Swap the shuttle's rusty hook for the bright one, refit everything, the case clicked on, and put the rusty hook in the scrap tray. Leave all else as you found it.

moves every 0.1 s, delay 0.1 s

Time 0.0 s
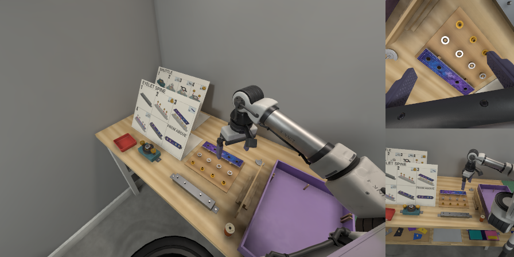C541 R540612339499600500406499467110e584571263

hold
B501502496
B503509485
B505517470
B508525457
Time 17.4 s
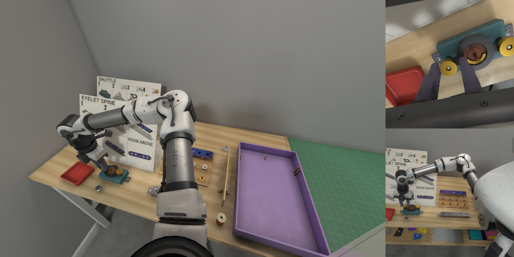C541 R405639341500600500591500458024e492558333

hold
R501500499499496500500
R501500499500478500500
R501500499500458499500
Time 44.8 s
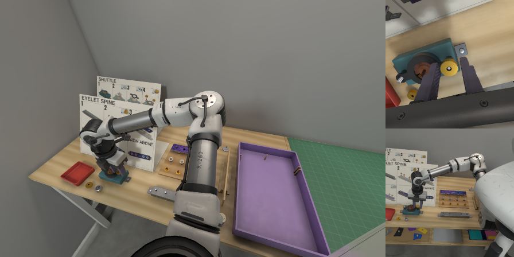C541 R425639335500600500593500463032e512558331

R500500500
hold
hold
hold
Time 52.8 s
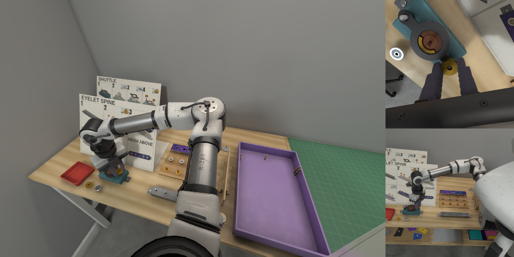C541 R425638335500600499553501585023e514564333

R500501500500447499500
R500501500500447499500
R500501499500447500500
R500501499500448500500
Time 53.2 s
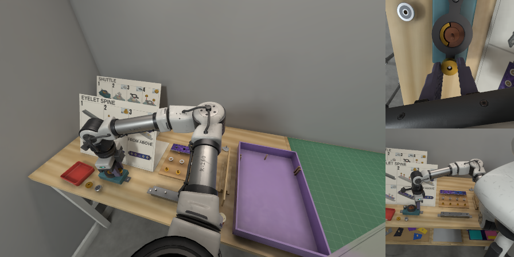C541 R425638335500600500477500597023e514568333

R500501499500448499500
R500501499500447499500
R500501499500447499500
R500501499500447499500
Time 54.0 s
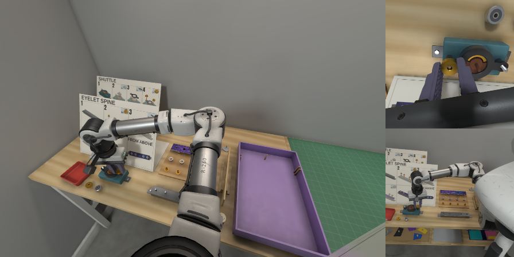C541 R425638335499600500403499477023e515572334

R501501498499447498500
R501501499500447498500
R501501499500451499510
R501501499500469499509
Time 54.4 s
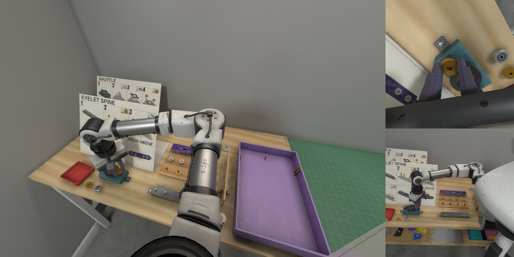C541 R425638335499600500447500415023e515574334

hold
hold
hold
hold
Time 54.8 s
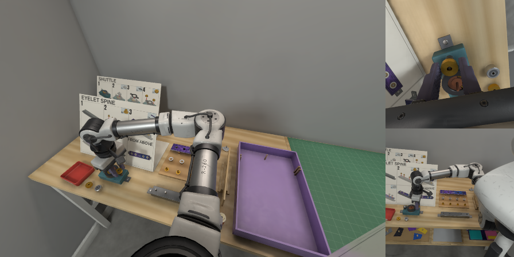C541 R425638335500600500463500407032e515574334

hold
R500500500500500500500
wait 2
R500500500500522500500
R500500500500543500500
R500500500500552500500
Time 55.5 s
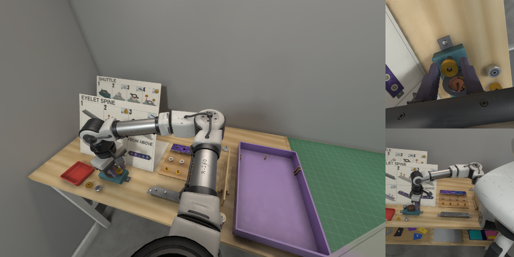C541 R425638335500600500444500417032e514573334

R500500500500553501500e500500500
R500500500500553501500
R500500500500552501500
R500500500500552500500
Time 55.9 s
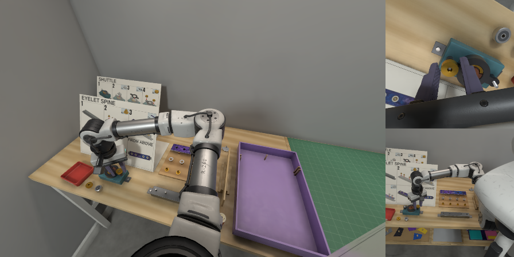C541 R425639335500600500402500481032e515572334

R500500500500553500500
R500500500500553501500
R500499500500553501500
R500499500500553500500
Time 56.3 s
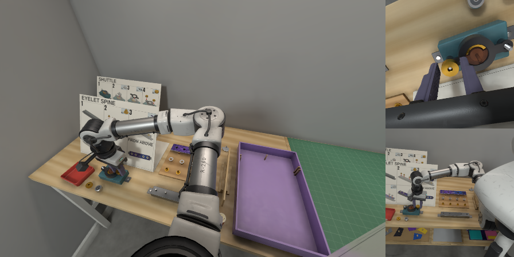C541 R425639335500600500417500556032e514570333

R500500500500553500500
R500501500500552501500
R500500500500552501500
R500499500500553501500
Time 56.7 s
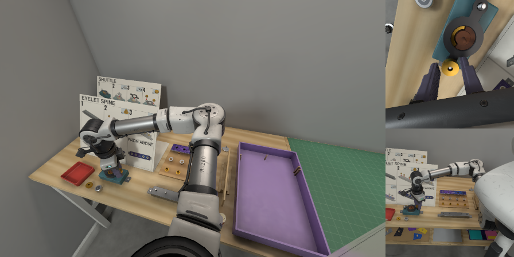C541 R425639335500600500480500598032e514567333

R500500500500553500500
R500500500500552500500
R500500500500552501500
R500500500500553501500
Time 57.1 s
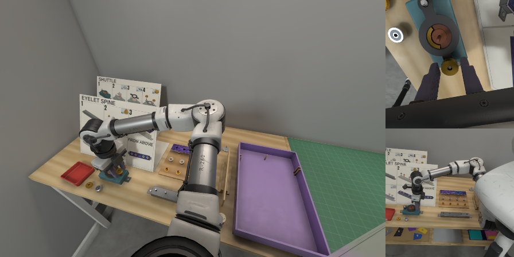C541 R425638335500600500555500583032e514564333

R500500500500553500500
R499500500500553500500e498494499
R500500500500553501500
R500500500500552501500
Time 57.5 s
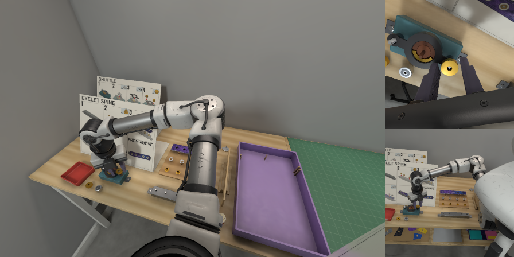C541 R425638335500600500598500519032e513561332

R500499500500549500500
R500499500500531500500
R500500500500511500500
hold
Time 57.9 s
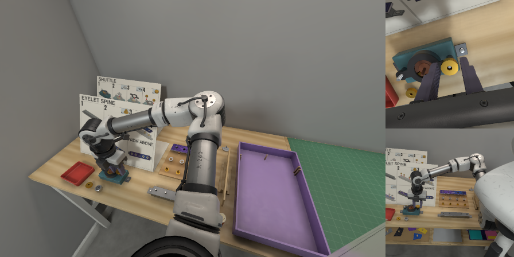C541 R425638335500600500593500464032e512558331

R500500500500500500468
hold
hold
hold
hold
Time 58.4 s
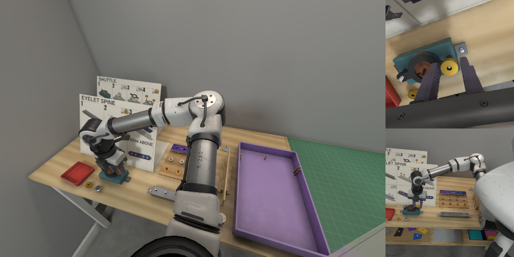C541 R425638335500600500593500463024e512558331

hold
R500500500500496500500
R500500500500479500500
R501500500500460499500
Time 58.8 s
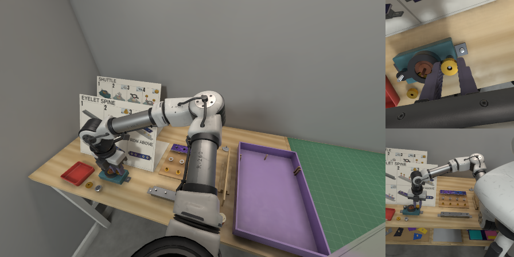C541 R425638335500600500597500476023e512558331

R501500500500450499500
R500500500500448499500
R500500500500448499500
R500500500500449499500
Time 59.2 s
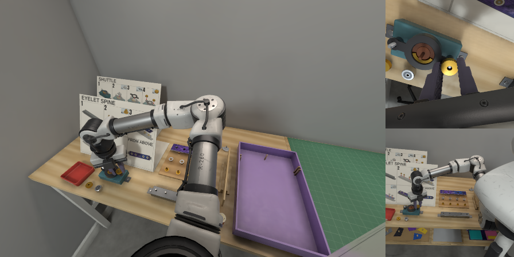C541 R425638335499600500587501549023e513562332

R500500500500449499500
R500500500500448499500
R500500500500448499500
R500500500501448499500
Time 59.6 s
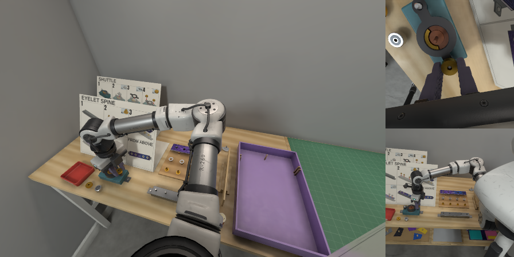C541 R425638335500600499529501596023e514565333

R500499500501448500500
R500499499500449500500
R500499499500449499500e502508501
R500499499500448499500
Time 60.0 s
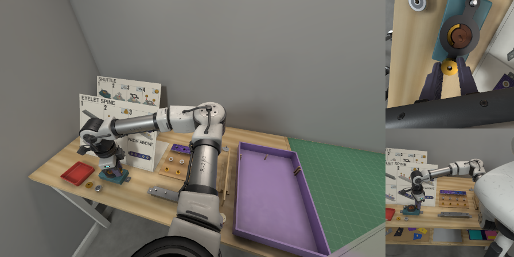C541 R425638335500600500455500589023e514568333

R500499499500448499500
R500499499500448500500
R500499499500448500500
R500499499500448499500
